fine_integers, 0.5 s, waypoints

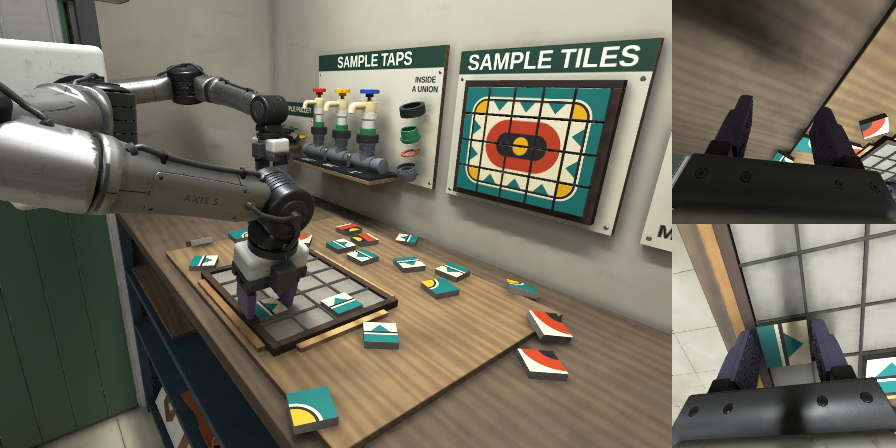R 137 -535 44, 5 27 -96, 98 -17 0, 54. L 461 -133 124, 0 0 -100, 0 -100 0, 60. Base. Camera -188 -984 352, 69 65 -32, 69 -72 2
13682,-53508,4364,-22558,-18942,-3212,5386,46120,-13278,12388,31414,5,5,6000,0,0,0

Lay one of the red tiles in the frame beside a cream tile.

14686,-54690,7311,-23370,-18097,-3180,5986,46121,-13279,12391,31411,8,11,6000,28,-8,1
